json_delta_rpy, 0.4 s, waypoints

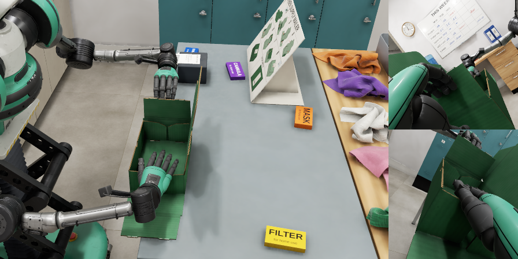R 457 -111 810, -9 47 -88, 14 88 46, 28, tips 55 104 75, 26 141 100, 5 154 102, -18 145 97, -41 127 79. L 449 160 913, 4 -70 -71, -5 71 -70, 60, tips 15 -9 124, 21 -84 125, 4 -85 125, -13 -85 122, -27 -87 109. Base. Camera 639 -1042 1719, -5 80 -60, 100 8 2

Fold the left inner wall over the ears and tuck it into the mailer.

{"right": {"position": {"x": -2.3, "y": -0.5, "z": -12.7}, "rotation": {"roll": -0.2, "pitch": 0.7, "yaw": 0.1}, "grip": 0.33, "thumb": {"thumb_x": 5.4, "thumb_y": -2.8, "thumb_z": 0.8}, "index": {"index_x": -0.1, "index_y": 2.6, "index_z": -3.9}, "middle": {"middle_x": 0.0, "middle_y": 0.5, "middle_z": -0.4}, "ring": {"ring_x": -0.8, "ring_y": 0.3, "ring_z": 0.5}, "little": {"little_x": -1.0, "little_y": 0.4, "little_z": -2.6}}, "left": {"position": {"x": 1.9, "y": -36.2, "z": -8.8}, "rotation": {"roll": 1.8, "pitch": 0.1, "yaw": -1.4}, "index": {"index_x": 0.1, "index_y": -1.0, "index_z": 0.0}, "middle": {"middle_x": 0.1, "middle_y": 0.1, "middle_z": 0.1}, "ring": {"ring_x": 0.0, "ring_y": -0.1, "ring_z": 0.0}, "little": {"little_x": 0.2, "little_y": -0.3, "little_z": -0.1}}, "base": {"forward": 0.0, "left": 0.2, "turn_left": 0.0}}
